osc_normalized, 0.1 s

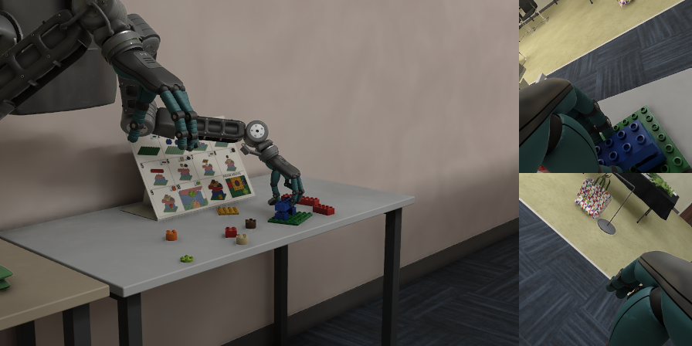R 563 -298 1137, 0 0 -100, 100 0 0, 96, tips 15 -12 123, 21 106 124, 4 106 125, -13 107 122. L 254 657 795, 1 -1 -100, -99 -13 -1, 26, tips 15 -27 124, 24 -68 125, 6 -68 125, -10 -43 56. Base. Camera 1265 -1163 1308, -51 84 -20, 86 52 0

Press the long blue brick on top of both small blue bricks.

[0.000, 0.000, 0.000, 0.000, 0.000, 0.000, -1.00, 0.000, 0.000, 0.000, 0.000, 0.000, 0.000, 0.000, 0.000, 0.000, 0.000, 0.000, 0.000, -0.003, 0.000, -0.007, 0.004, -0.009, 0.000, 0.76, 0.000, 0.000, 0.000, 0.000, 0.000, 0.000, 0.000, 0.000, 0.000, 0.000, 0.000, 0.000, 0.000, 0.000, 0.000]
